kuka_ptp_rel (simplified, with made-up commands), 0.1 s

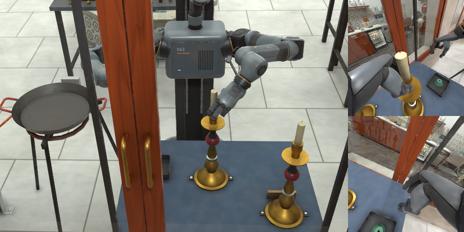R joints 71 76 -51 85 -94 65 -143, 653 -227 265, 4 25 -97, 100 -9 1, 40, tips 17 18 124, 26 75 125, 6 75 125, -13 41 67. L joints 93 63 -64 91 112 -61 32, 631 55 352, -21 -41 -88, -89 45 0, 27, tips 17 -25 123, 26 -69 124, 6 -70 123, -13 -41 58. Torso joints 519. Base. Camera 1890 -48 1314, -79 -3 -61, -1 100 -3

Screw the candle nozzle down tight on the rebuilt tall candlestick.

R: PTP_REL {A1 0.10, A2 -0.05, A3 0.00, A4 -0.06, A5 -0.01, A6 0.10, A7 0.01}
L: PTP_REL {A1 0.25, A2 -4.50, A3 2.35, A4 -7.86, A5 2.98, A6 -6.28, A7 -9.93}
L: GRIP(12.4)
